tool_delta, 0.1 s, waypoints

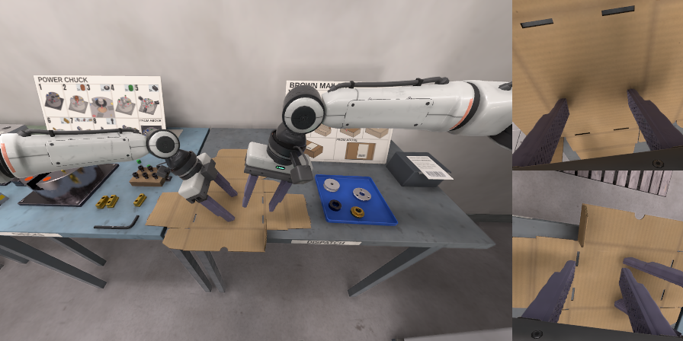R 8 364 266, -26 97 0, -97 -26 1, 60. L -77 436 313, 50 86 -1, 1 0 100, 80. Base. Head -5 43. Camera 455, 0 68 73, 100 0 0

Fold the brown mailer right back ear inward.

R477489502494500500500 L505499508500500500501 B500500500
